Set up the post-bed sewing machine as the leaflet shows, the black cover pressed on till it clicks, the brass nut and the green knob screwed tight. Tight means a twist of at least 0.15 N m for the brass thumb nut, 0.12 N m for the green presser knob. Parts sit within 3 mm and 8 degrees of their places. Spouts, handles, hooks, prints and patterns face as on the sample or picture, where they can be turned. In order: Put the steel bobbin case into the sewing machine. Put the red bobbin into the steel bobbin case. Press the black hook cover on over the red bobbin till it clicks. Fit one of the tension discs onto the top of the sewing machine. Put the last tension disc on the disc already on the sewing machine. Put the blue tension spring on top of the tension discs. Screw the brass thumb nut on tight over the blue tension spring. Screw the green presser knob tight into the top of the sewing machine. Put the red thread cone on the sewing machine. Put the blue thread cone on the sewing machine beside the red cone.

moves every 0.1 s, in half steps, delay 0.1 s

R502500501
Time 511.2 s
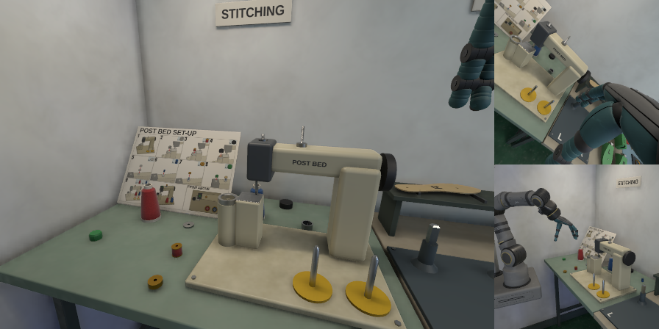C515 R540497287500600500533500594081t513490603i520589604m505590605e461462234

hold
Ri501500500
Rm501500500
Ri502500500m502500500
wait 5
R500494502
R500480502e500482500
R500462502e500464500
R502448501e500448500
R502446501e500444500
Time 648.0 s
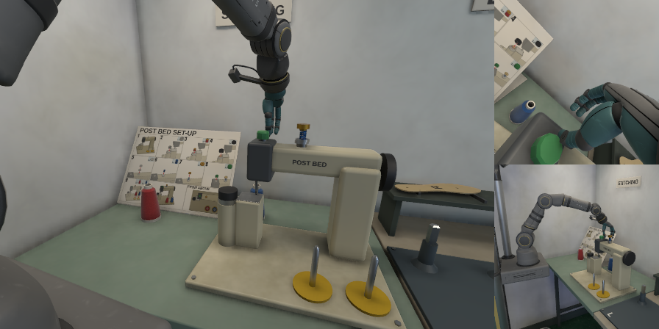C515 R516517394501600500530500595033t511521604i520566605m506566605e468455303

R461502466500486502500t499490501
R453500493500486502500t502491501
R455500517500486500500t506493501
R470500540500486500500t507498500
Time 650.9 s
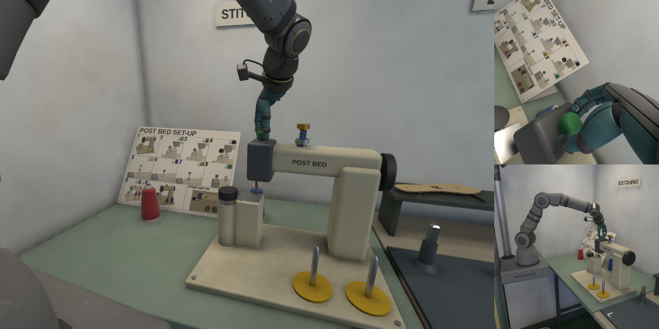C515 R510517387500600500486500599034t513516604i520562605m506562605e472455299

Rt500504500i500495500m500495500
Rt500504500i500495500m500495500
Rt500504500i500495500m500495500
Rt500504500i500499500m499500500
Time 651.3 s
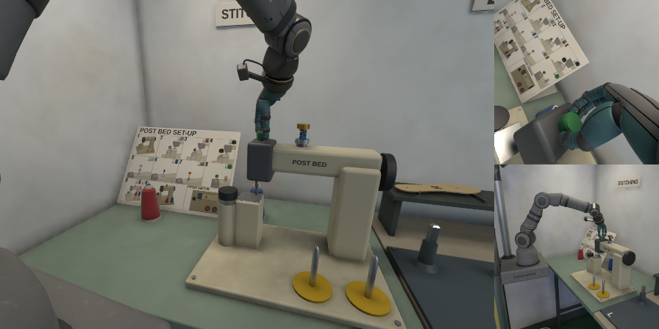C515 R510517387500600500487500599025t513520604i520557606m506557605e472455299

Rt501508499i499496499m499497499
Rt502518495i499491497m499492497
Rt503526490i498486495m500487494
R500500500500502500500m500488495
R500500500500516500500t502526490i498485495m500487495
R500500500500534500500
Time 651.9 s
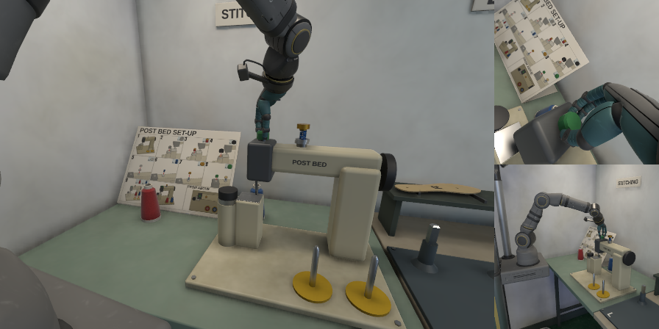C515 R510518387500600500489500599021t513522604i520556605m505555605e472455299

R500500500500550500500
R500498500500554500500t504525491
R502498500500540500500
R502498501500522500500t508525491
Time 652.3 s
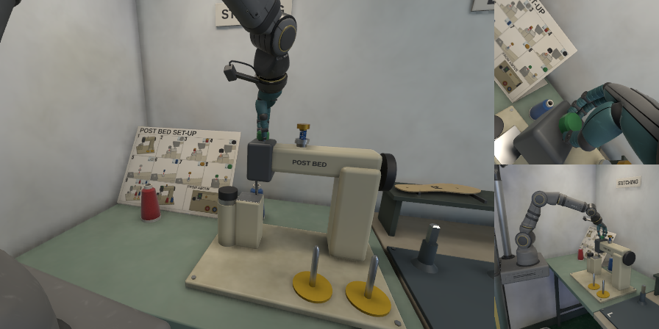C515 R510518387500600500516500599020t508522604i521555605m506556605e467452297

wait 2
Rt509526491
hold
R502500500500510500500t510526490i497487496
R502500500500530500500
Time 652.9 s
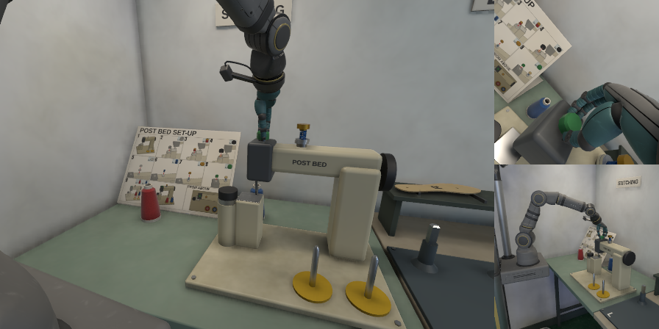C515 R510518387500600500519500598020t509522604i521554605m506555605e466452297

R502498500500542500500
R502498500500534500500t512526490
hold
Rt515527490m498486494
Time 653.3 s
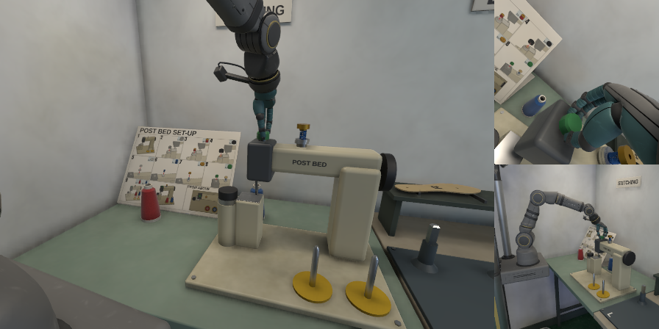C515 R509518387500600500536500593020t506522604i520554605m506556605e463451297

hold
Rt517527490
Rt514522493i498490497m499488495
Rt506509499i499496499m500495499
Rt500499500i500501500m501500500
Rt500499500m500501500
Rt501499500i500502500m500502500
R504500499t501498500i500503500m499502500
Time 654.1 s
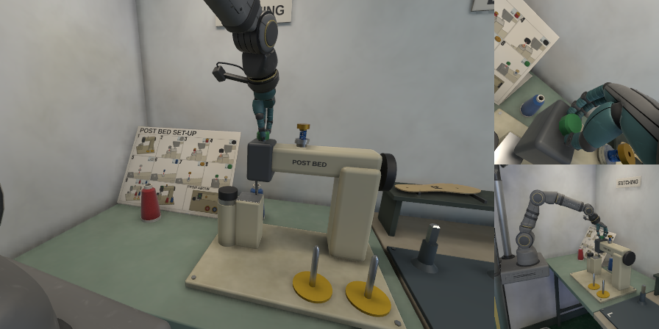C515 R509517387500600500537500593023t504520604i521555605m506558606e463451297

Rt502495500i499506500m500505500
Rt505492500i499510500m500507500
Rt506494501m500505500
Rt505497501i500504500
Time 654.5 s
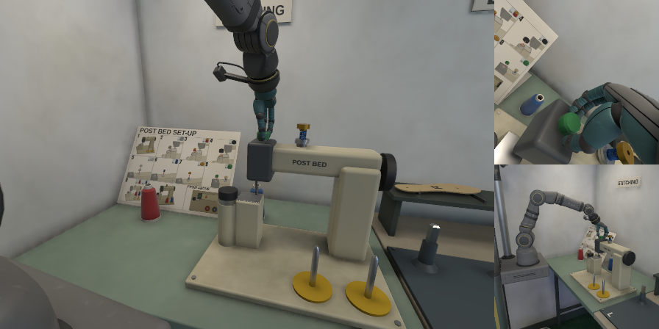C515 R510517387500600500538500593035t508515604i520562605m506563606e463451297

Rt503500500
Rt502501500
hold
hold
R495488503500498500500
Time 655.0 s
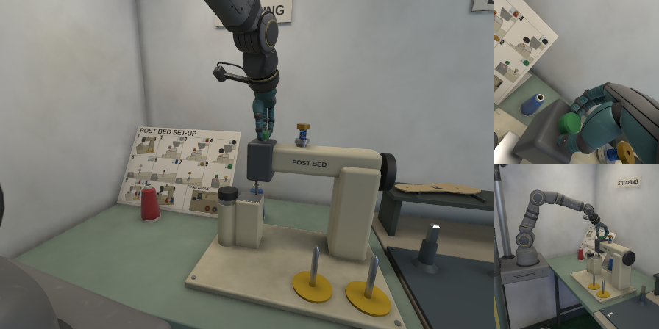C515 R510517387500600500538500593038t512514604i520565605m506564606e463451297

R484480510500494500500
R461478526500484500500
R436490540500476500500t500498500i500502500m499503499
R408512553500470500500t500492500i500508500m499508499
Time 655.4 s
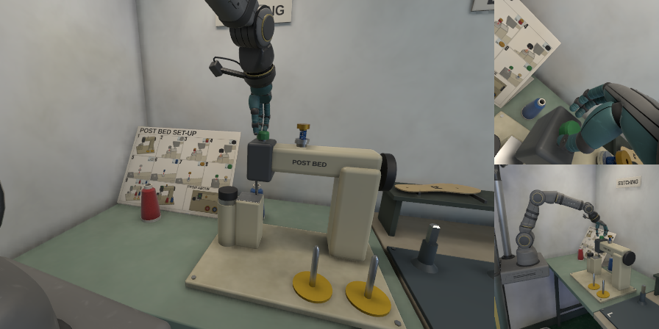C515 R504515390500600500531500595038t512514604i520565605m506565606e462451297

R390532557500468500500t500489500i500511500m500511500
R381550551500470500500m500509500
R379562545500476500500
R380570539500482500500
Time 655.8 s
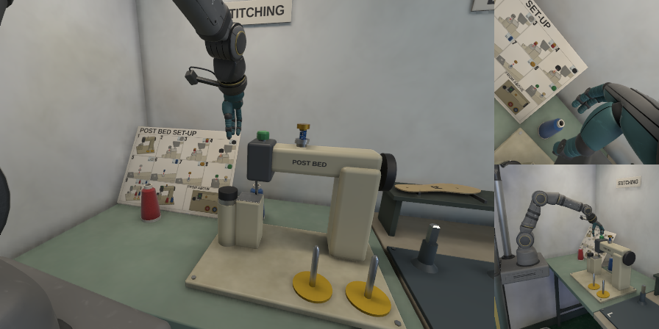C515 R486521399500600500514500599059t512504605i520575605m505575605e461453301

R380578533500486500500
R381580528500490500500
R381580526500492502500
R380578524500492502500
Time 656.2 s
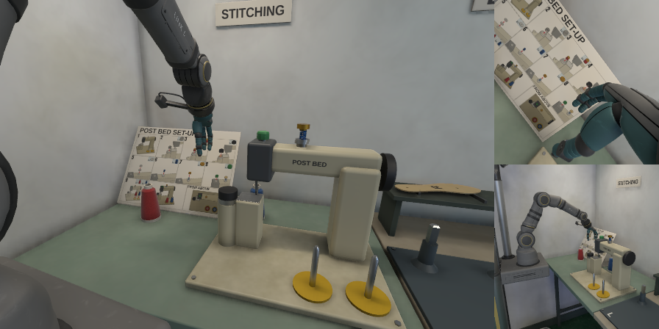C515 R465535404500600500508500600060t512503604i520576605m505576605e457455307

R379576527
R375570528500494500500
R374562530500494500500
R372556533502492500500
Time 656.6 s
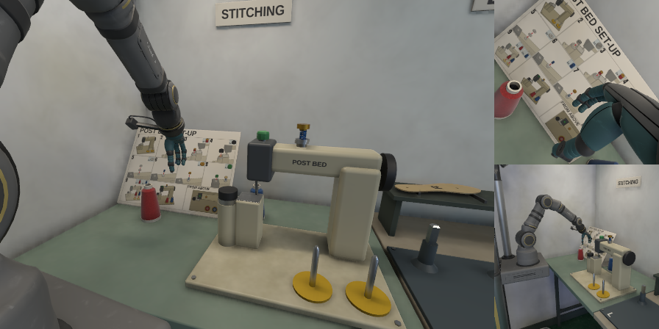C515 R444547409500600499504501600060t512503604i520576605m505576605e448460316

R379552535502490500500
R400550530
R429548523500494500500
R463534511
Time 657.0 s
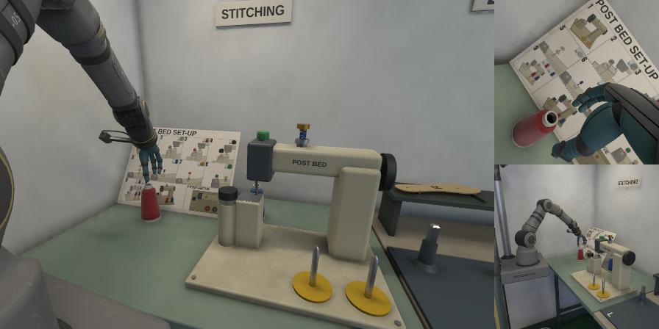C515 R426556414500600500499500600060t512503604i520576605m505576605e438467322

hold
R498504500
hold
hold
hold
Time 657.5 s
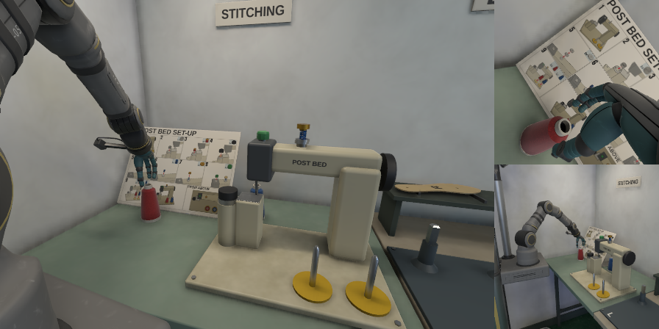C515 R424558415500600500499500600060t512503604i520576605m505576605e437468324

hold
hold
R504498499
hold
R504498499
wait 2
R504514499
R504530499
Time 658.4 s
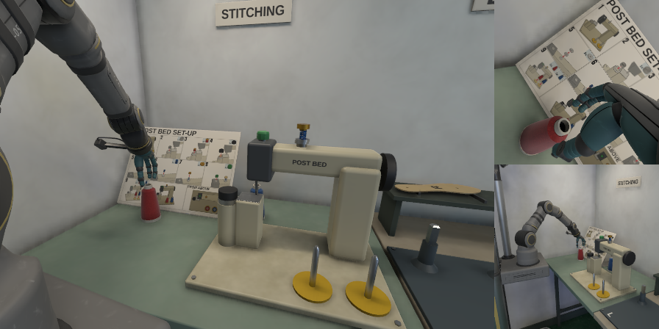C515 R425558415500600500499500600060t512503604i520576605m505576605e437468324

R504546499
R502550500
R502550500
R500548500
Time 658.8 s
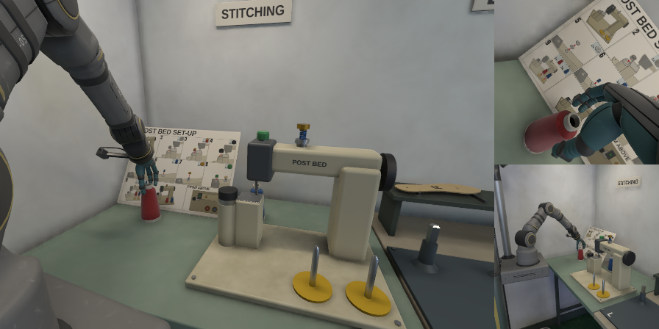C515 R425566415500600500499500600060t512503604i520576605m505576605e436472327

R502534500
hold
hold
Rt501503500i500497500m500497500
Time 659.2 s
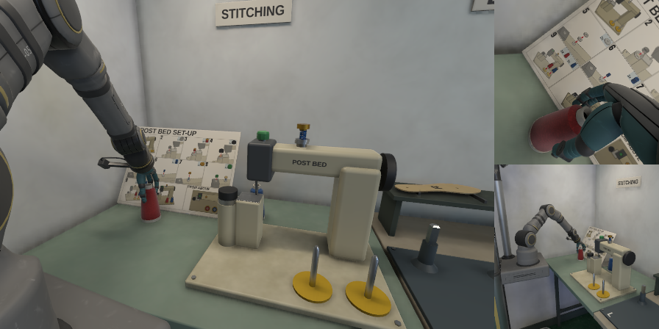C515 R425571415500600500499500600060t512503604i520576605m505576605e435474328

Rt501505500i500495500m500495500
Rm500495500
Rt500505500i500495500m500495500
Rt500505500i500495500m500495500
Ri500495500m500495500
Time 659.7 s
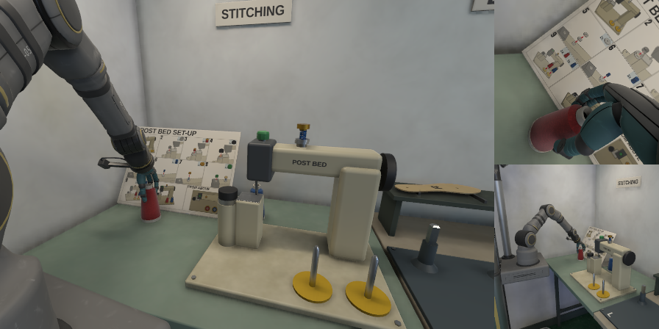C515 R425571415500600500499500600049t513508604i520570605m505570605e435474328

Rt500504500i500495500m500495500
Rt500504500i500495500m500495500
Rt500504500i500495500m500495500
Rt500499500i500501500m500498500
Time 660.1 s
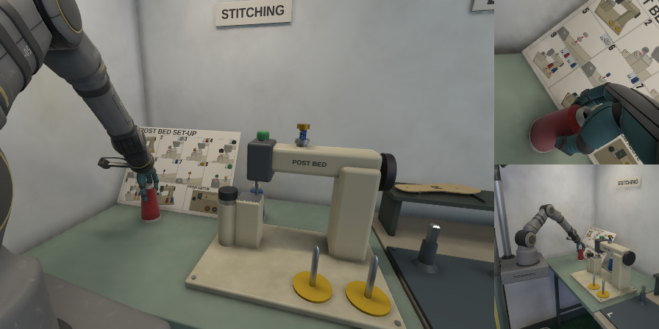C515 R425571415500600500499500600040t513512605i520564605m505564605e435474328

Rt500507499i499497499m500497499
Rt501516498i499493499m500494498
Rt501522495i499489498m500491497
Rt501521496
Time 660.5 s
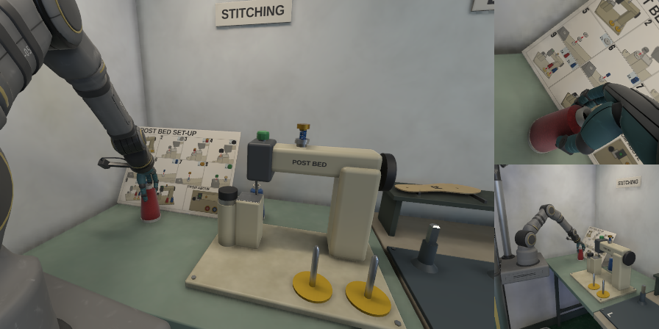C515 R425571415500600500499500600038t513514604i520564605m505563605e435474328

Rt501515498i499492499m500493499
Ri499491499
hold
Rm500493498
hold
R501492498
R503476493500498500500
R511458479500496500500
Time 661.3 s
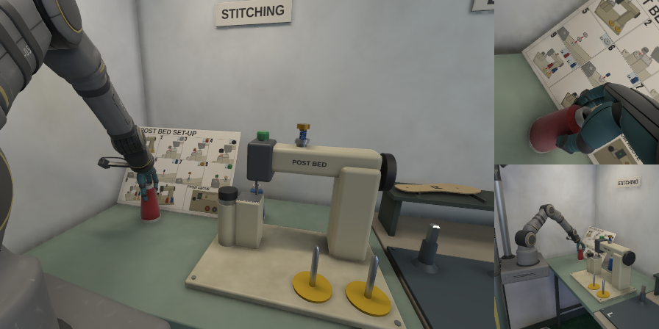C515 R425570414500600500499500600038t513513605i520563605m505563605e435473328

R527440457500492500500
R543434432500490500500
R559432412500490500500t502518497m500492498
R571436399t502520496i499490498
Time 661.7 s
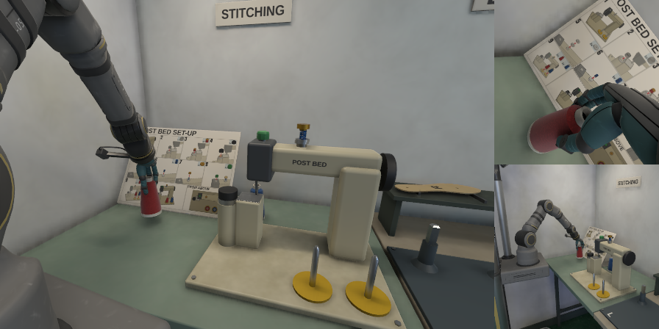C515 R430560405500600500494500600037t513513605i520563605m505563605e442463319

R580438395t502522495i499489498m500490497
R585438398
R588436403498504500500
R593434408498508500500t502521495i498489498
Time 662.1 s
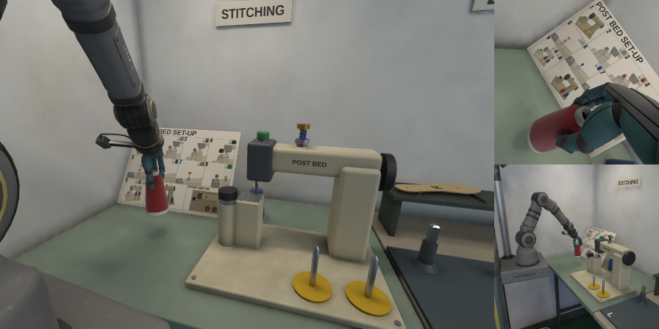C515 R444549388500600501493499600037t513514605i521563605m506563605e453452302

R598434411498514500500
R601436416498518500500
R604438420498520500500
R607442423500522500500
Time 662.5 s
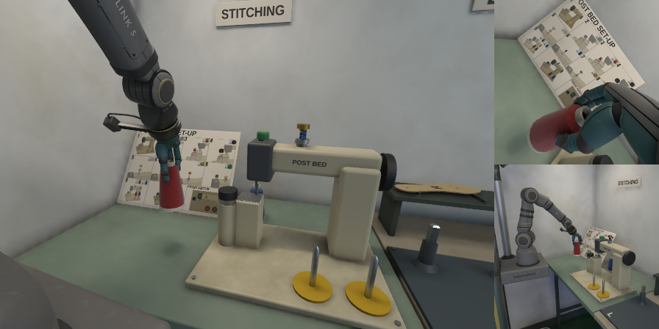C515 R460539374500600500502500600037t513514605i520564606m506563605e451447285

R612444426500524500500
R617452429500528500500
R624458434498532500500
R629470436498534500500
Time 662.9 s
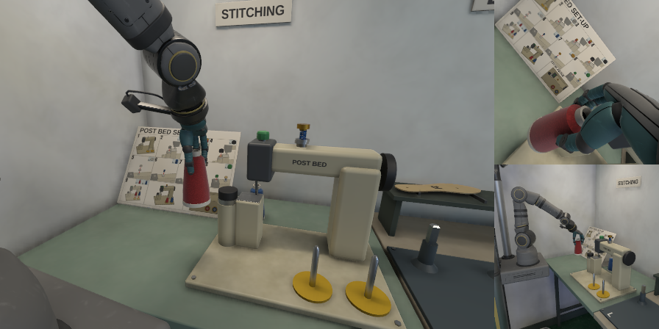C515 R479530362500600500517500598037t513514605i520564606m506563605e443447276

R632478442498536500500
R635490445500536500500
R636500451500538500500
R637512455500538500500
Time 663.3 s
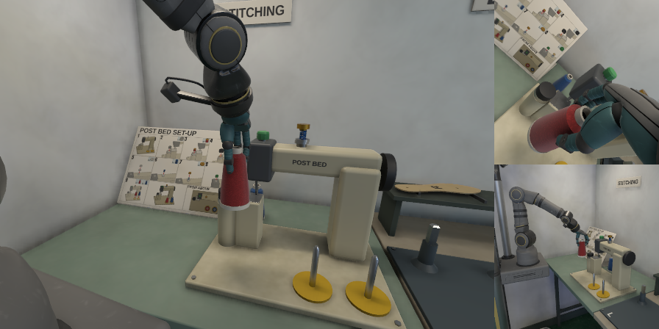C515 R501528353500600500537500593037t513514605i520564606m506563605e445447277

R636520459500538498500
R635532462500538498500
R629540465500538498500
R612548471500532498500
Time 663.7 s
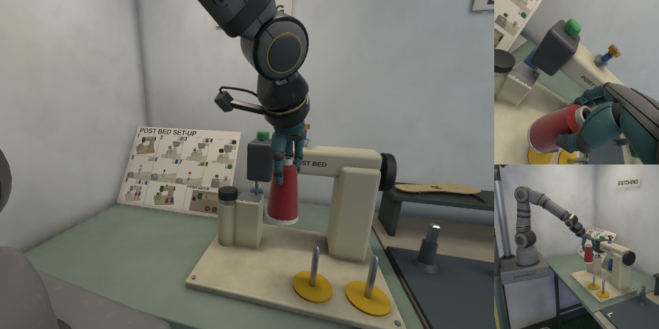C515 R523532346500600500557500582037t513514605i520564606m506563605e456447282

R584552480500524498500
R553544489500516498500
R526526496
hold
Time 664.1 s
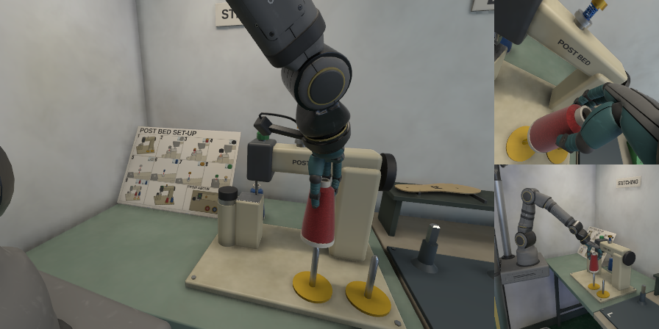C515 R535540343500600500566500575037t513514605i520564606m506563605e465449285

R500500500500500500500
hold
hold
R499504502
R499508502
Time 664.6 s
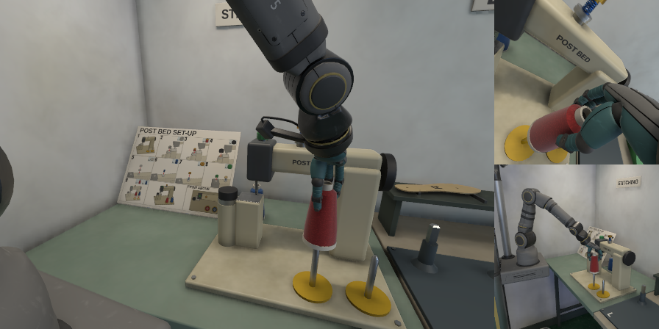C515 R535540343500600500566500575037t513514605i520564606m506563605e466449285

R499512502
R500514502
R500520502
R500526500
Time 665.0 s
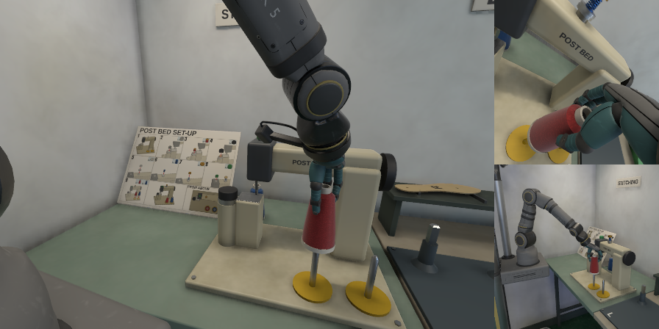C515 R534543343500600500566500575037t513514605i520564606m506563605e467450286

R500522500
hold
hold
hold
